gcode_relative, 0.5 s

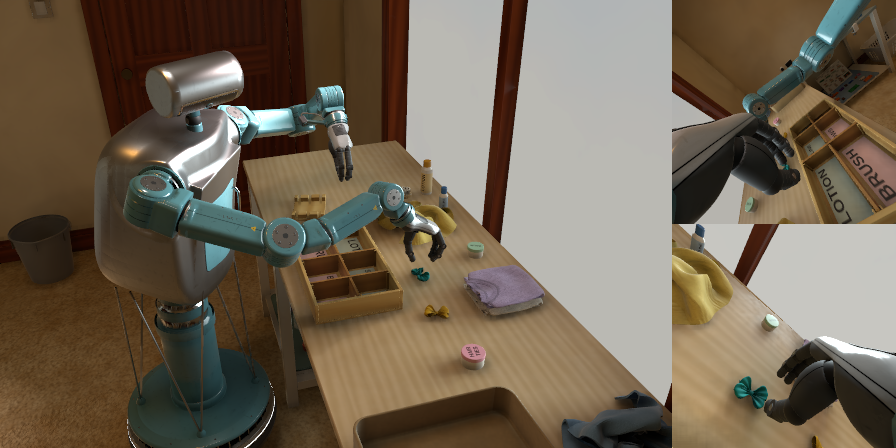R 686 41 77, 0 0 -100, 92 39 0, 36, tips 15 21 124, 21 72 125, 4 72 125. L 451 181 232, 8 -15 -99, -49 85 -17, 18, tips 15 -31 124, 24 -63 125, 6 -64 126. Base. Camera 757 -1301 915, -19 85 -48, 98 20 -3

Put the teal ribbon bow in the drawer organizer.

T1 G91 G1 X-1.5 Y14.6 Z-44.0 A0.3 B0.0 C6.4 S36.0
T2 G91 G1 X0.0 Y0.0 Z0.0 A0.0 B0.0 C0.0 S17.7
